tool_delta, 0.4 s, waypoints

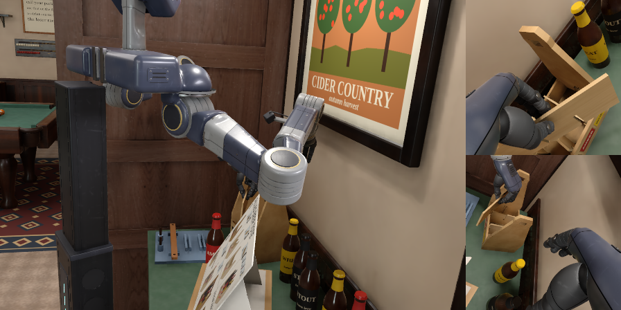R 205 356 1152, -1 100 0, 13 0 99, 96, tips 15 -12 123, 21 106 124, 4 106 125, -13 107 122, -28 104 102. L 85 556 1437, 0 100 -1, -98 0 19, 0, tips 15 -39 124, 23 -52 126, 6 -52 125, -10 -42 56, -22 -41 52. Base. Camera 788, 2 27 96, 100 -6 0

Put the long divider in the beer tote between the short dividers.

R501500499 L486486502501499504501t506460475i495522488m498521486r500500500l501500500 B500500500
